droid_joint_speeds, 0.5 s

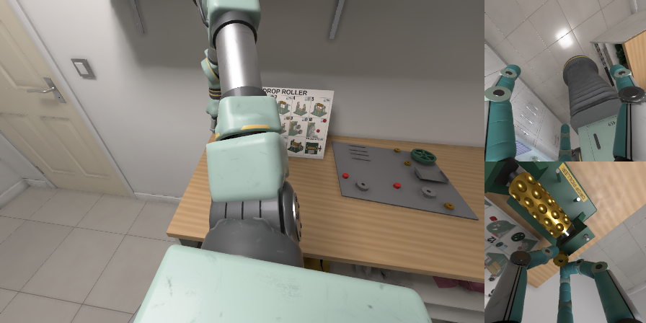R joints -19 135 -58 89 -19 51 85, 230 -685 164, 0 1 -100, 95 30 0, 23, tips 0 -20 147, -9 13 136, -20 11 147. L joints 129 10 -94 75 -99 129 -68, 452 11 433, 0 0 -100, 0 -100 0, 142, tips 0 82 147, 71 -41 147, -71 -41 147. Torso joints 399. Base. Head -80 42. Camera 41 -85 581, 13 -73 -67, -98 -18 0

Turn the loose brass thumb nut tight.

[0.00, 0.00, 0.00, 0.01, 0.00, 0.00, 0.00, 0.73, 0.000, -0.011, 0.000, 0.069, 0.012, 0.021, -0.010, 0.007, -0.002, 0.00, 0.00, 0.00, 0.00, 0.00, 0.00, 0.00, 0.00, 0.000, 0.000, 0.000, 0.000, 0.000, 0.000, 0.000, 0.000, 0.000, 0.000, 0.000, 0.000, 0.000, 0.00, 0.00]
